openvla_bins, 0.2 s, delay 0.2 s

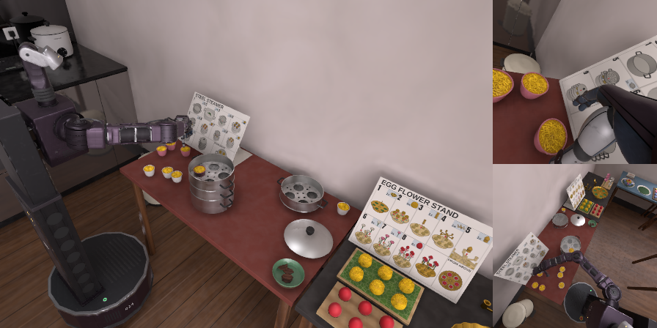R -339 -127 1691, -4 79 61, -7 -61 79, 77, tips 13 -6 104, 20 84 105, 6 85 105, -8 34 56, -18 33 50. Base. Camera 1044, 4 -79 -61

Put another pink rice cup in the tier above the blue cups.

127 145 141 128 128 128 208 128 134 128 128 124 128 128 124 128 128 128 128 128 128 128 128 128 128
